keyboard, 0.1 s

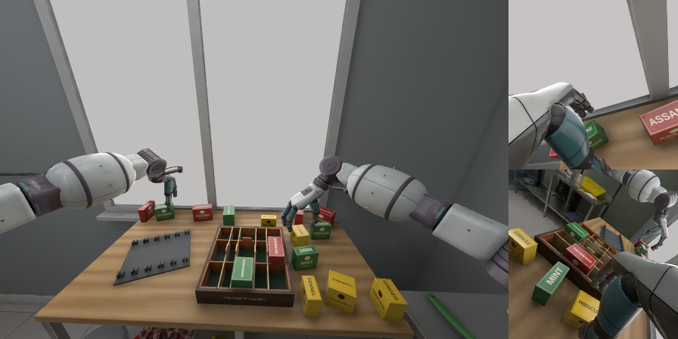R 185 434 558, 0 100 0, -99 0 -16, 74, tips 21 11 153, 30 105 155, 6 105 154. L -401 413 720, 0 100 -2, 29 -2 -96, 104, tips 22 4 153, 30 -120 155, 6 -121 155. Base. Head 2 20. Camera 1443, 0 34 94, 100 0 0

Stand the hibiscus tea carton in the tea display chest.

L> a14 f3 w8 q1
